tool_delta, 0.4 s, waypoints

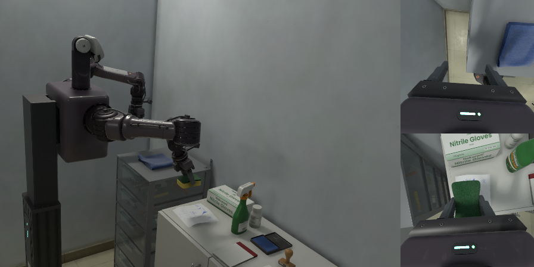R 19 737 1583, 37 91 22, 52 -1 -85, 53. L -312 682 2115, -1 100 0, 59 0 -81, 90. Camera 916, 3 31 95, 100 -9 0

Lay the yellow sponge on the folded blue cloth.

R507402490508500484498 L500500500
